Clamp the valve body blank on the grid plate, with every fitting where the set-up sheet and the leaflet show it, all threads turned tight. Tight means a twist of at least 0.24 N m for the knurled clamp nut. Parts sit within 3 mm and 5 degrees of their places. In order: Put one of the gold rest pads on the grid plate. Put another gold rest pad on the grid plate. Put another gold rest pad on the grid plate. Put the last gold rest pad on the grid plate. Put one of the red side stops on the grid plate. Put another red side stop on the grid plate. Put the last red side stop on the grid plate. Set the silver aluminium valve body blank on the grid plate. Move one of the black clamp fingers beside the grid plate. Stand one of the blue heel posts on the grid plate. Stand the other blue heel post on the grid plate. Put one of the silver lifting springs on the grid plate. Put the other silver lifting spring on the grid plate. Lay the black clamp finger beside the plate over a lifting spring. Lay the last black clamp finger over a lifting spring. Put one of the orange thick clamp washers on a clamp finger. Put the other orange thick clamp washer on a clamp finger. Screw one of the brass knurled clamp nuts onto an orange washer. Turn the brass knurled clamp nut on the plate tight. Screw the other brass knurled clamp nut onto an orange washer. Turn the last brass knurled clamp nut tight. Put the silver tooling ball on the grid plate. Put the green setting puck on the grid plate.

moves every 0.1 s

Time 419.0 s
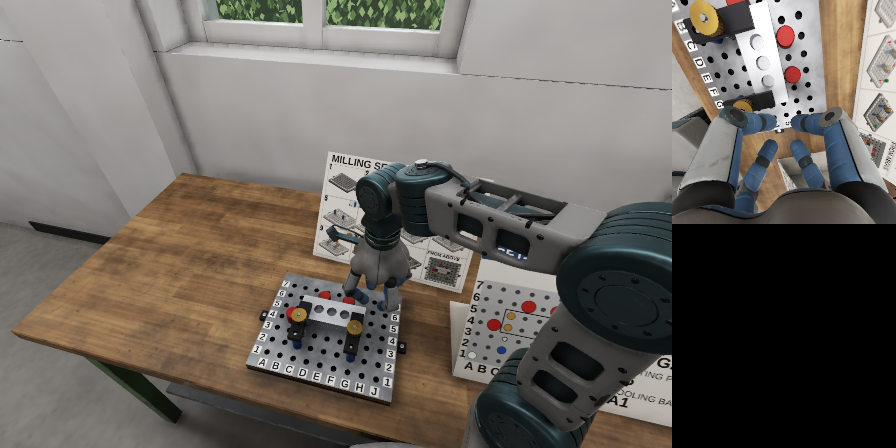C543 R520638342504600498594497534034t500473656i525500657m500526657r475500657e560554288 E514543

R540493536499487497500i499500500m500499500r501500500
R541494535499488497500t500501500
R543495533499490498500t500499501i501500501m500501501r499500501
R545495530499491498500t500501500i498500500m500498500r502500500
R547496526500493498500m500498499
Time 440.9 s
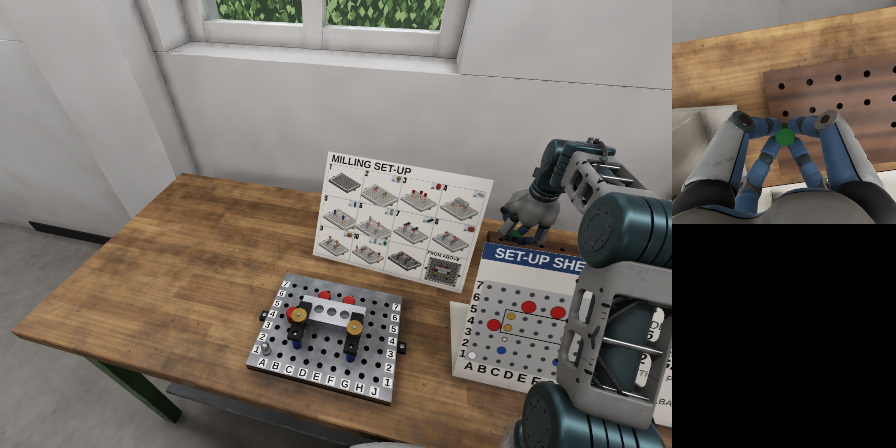C543 R614646390508598519541514410020t500482657i521500657m500521657r481500657e589570314 E514543

R477473457502490498500
R470474462501489498500
R464475467499488498500
R457479475497487498500
R451483484496487499500e486494482
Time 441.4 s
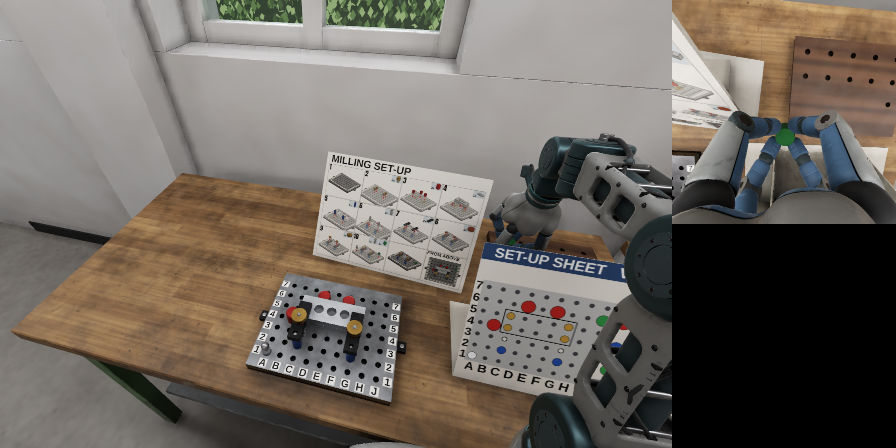C543 R596633373507597521560513421020t500482657i521500657m500521657r481500657e581557290 E514543

R446489493495489499500
R445495498493491499500
R444503501492492499500
R445510500492494500500
R448516496492496500500
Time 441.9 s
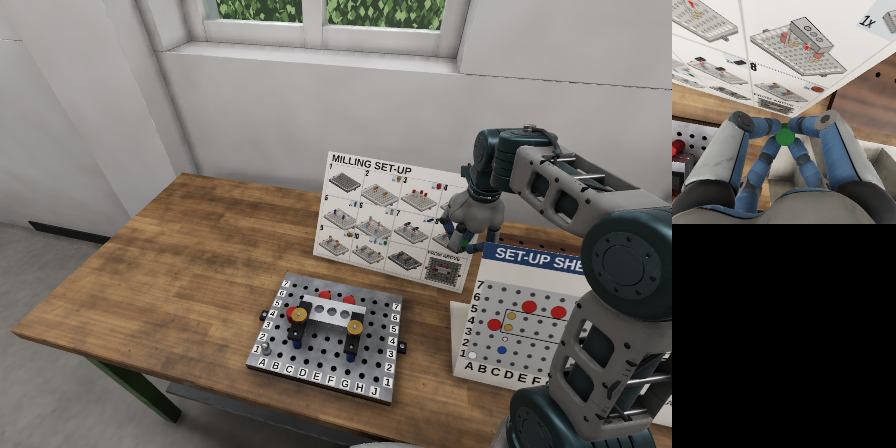C543 R567634371506599510571503429020t500482657i521500657m500521657r481500657e571556293 E514543

R449520492493496501500
R451522486495495501500
R455522479497494502500
R457521473499492503500
R460520470501491503500
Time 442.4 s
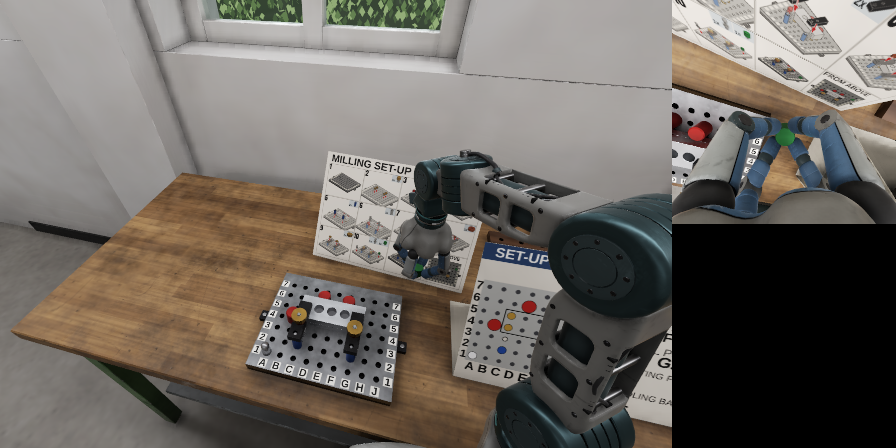C543 R542646360503600505578500438020t500482657i521500657m500521657r481500657e564556295 E514543

R464518469502490503500t500510495
R468516470503491504500
R473515473503492503500
R479514477503493502500
R486513484502495502500
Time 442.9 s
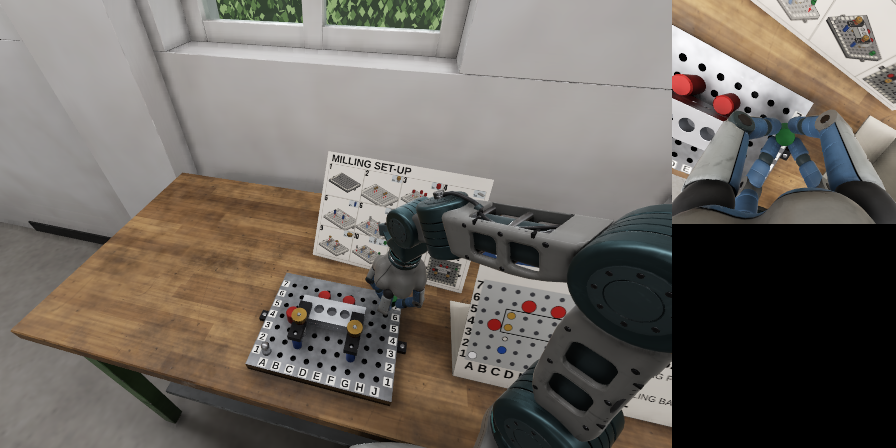C543 R527655346498599511587507451020t500482657i521500657m500521657r481500657e563555288 E514543

R492513491501497502500
R497512496
R499510499
R500506500
hold
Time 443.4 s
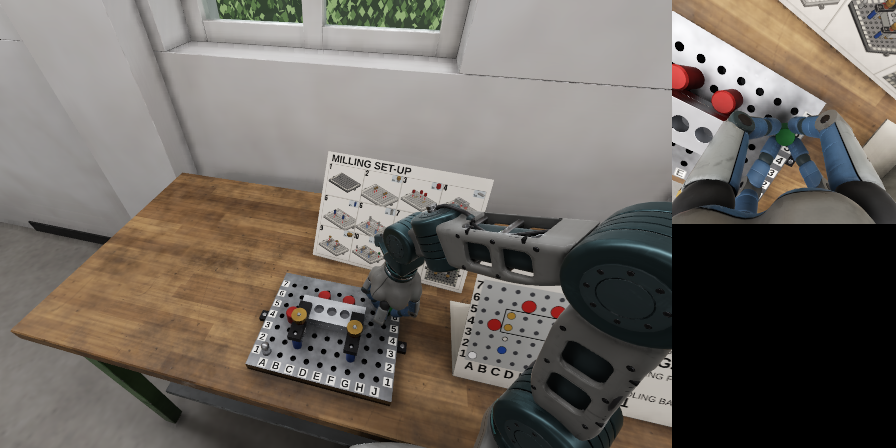C543 R526660345497599511587508452020t500482657i521500657m500521657r481500657e562555289 E514543

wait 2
R500500500
R499501500
R499502499
R500503499
R500504500
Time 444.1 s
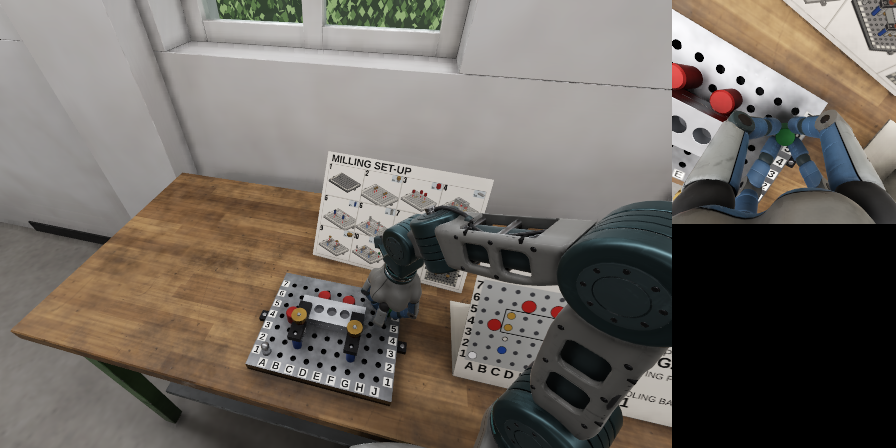C543 R526661345497599511587508452020t500482657i521500657m500521657r481500657e562555289 E514543

R500504501
R500504500
R500504500
R500504500
R500504500
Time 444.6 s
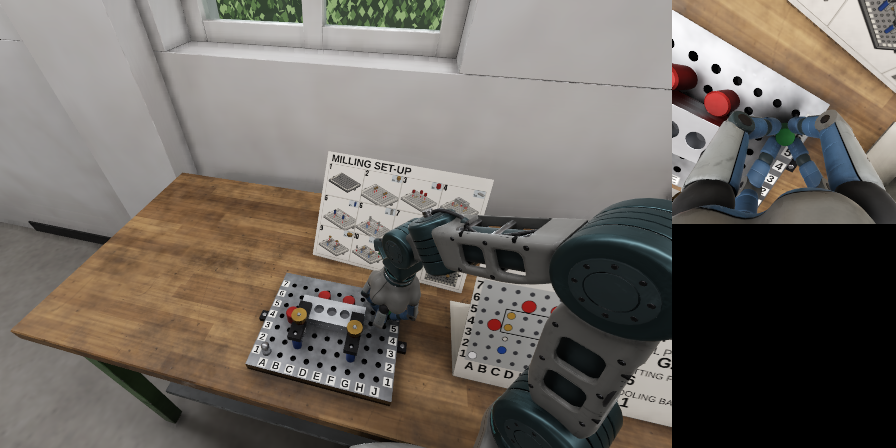C543 R526664345497599511587508452020t500482657i521500657m500521657r481500657e561555290 E514543

R500503500
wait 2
R500501500t500507497i487500494m500487494r514500493
Rt500502499i496500498m500495498r505500498
Rt500499500i501500500m500501500r499500500
Rt500497500i503500500m500503500r497500500
Rt500495500i505500500m500505500r495500500
Rt500494500i506500500m500506500r493500500
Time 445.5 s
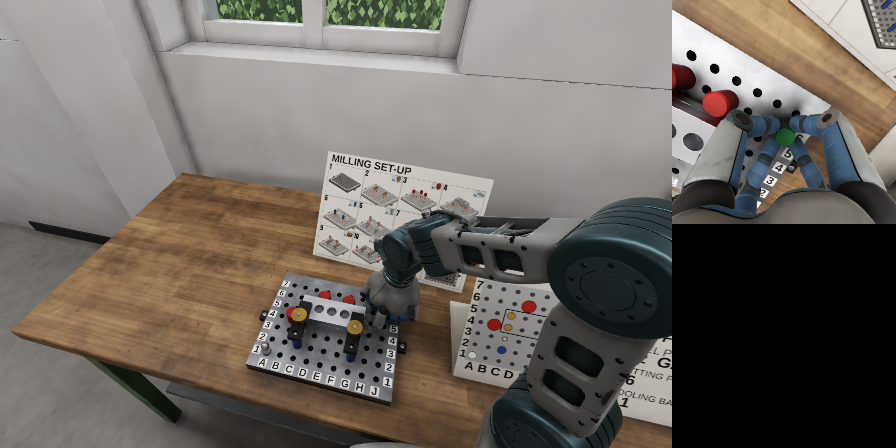C543 R526664345497599511587508452027t500478657i524500657m500524657r479500657e560555291 E514543

R500500500i503500500m500506500r492500500
Rm500505500r493500500
Ri499500500m500504501
Rm500503501
R500499500
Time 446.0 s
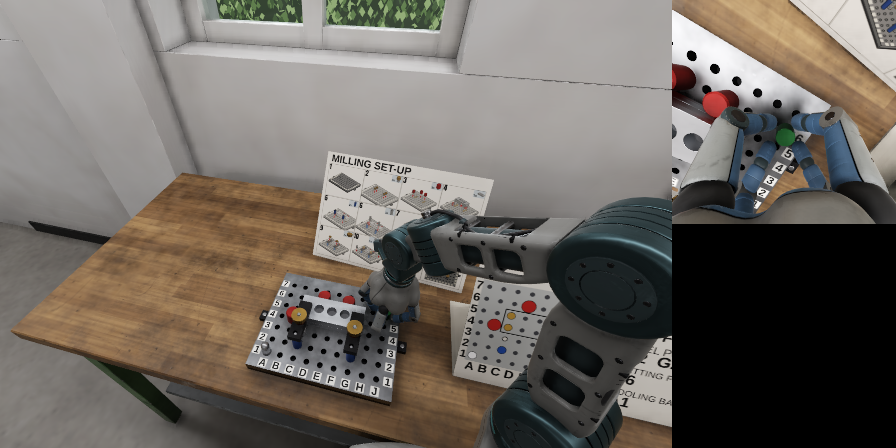C543 R526664345497599511587508452036t500474657i526500657m500529657r471500657e560555291 E514543

R500492500r501500500
R500483500t500492500i508500500m500508500r495500500
R500473498t500482500i518500500m500516500r484500500
R499464496m500513500
R497459489t500490500i511500500r490500500
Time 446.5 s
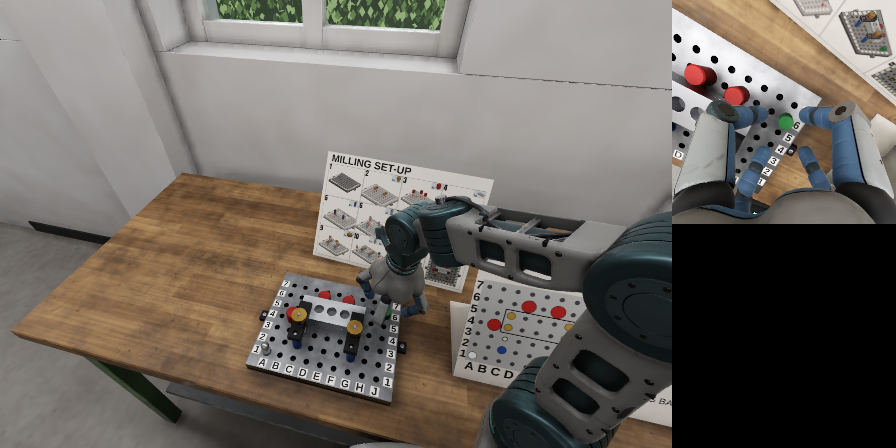C543 R525651343496599511587509452067t500457657i542500657m500544658r458500657e565554285 E514543

R495458482500500499500m500502500
R494460478
R494462477
R495467480
R496474483
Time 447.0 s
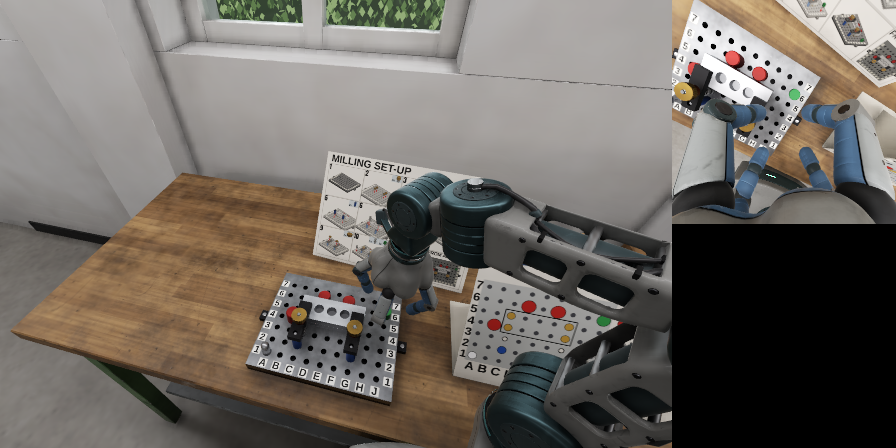C543 R523631333497599512588508452070t500456657i544500657m500545658r456500657e573554274 E514543

R496482486
R497489489
R498499492
R498509495
R499513498
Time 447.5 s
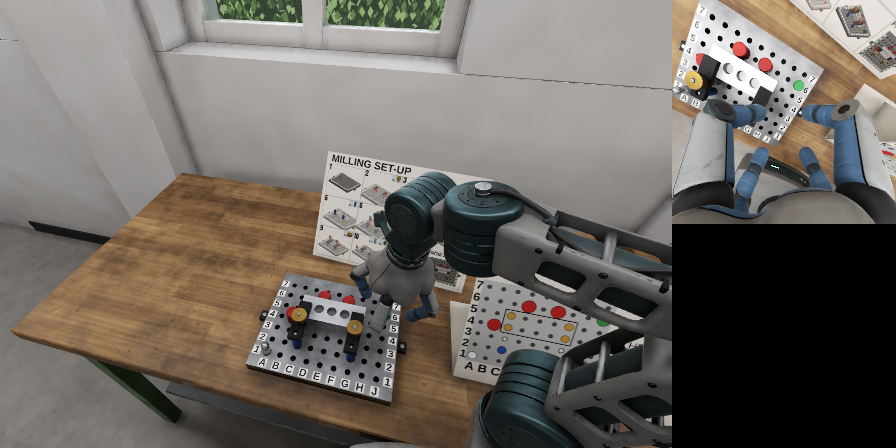C543 R521629328497599511587508452070t500456657i544500657m500545658r456500657e576555273 E514543

R500511499
R500506500
R500502500
hold
hold
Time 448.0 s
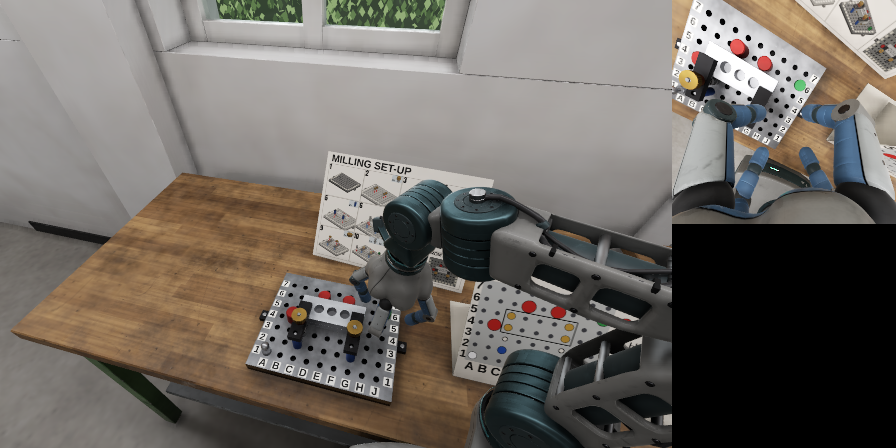C543 R521632328497599511588508452070t500456657i544500657m500545658r456500657e576555273 E514543

hold
hold
hold
hold
hold
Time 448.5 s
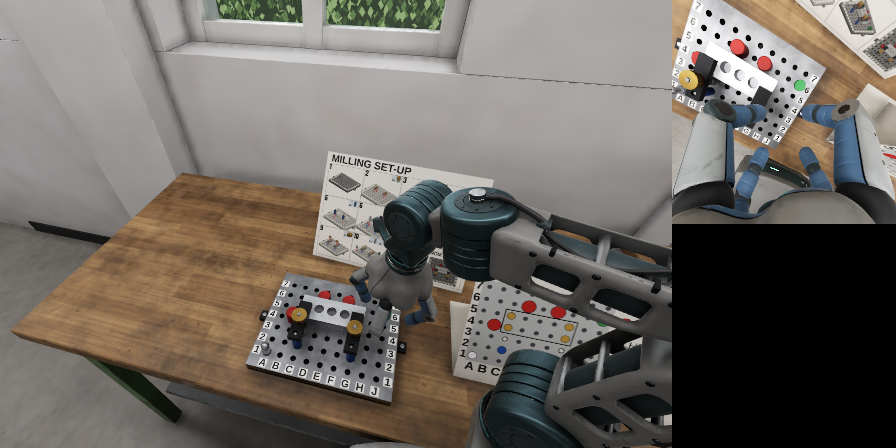C543 R521632328497599511588508452070t500456657i544500657m500545658r456500657e576555273 E514543

done
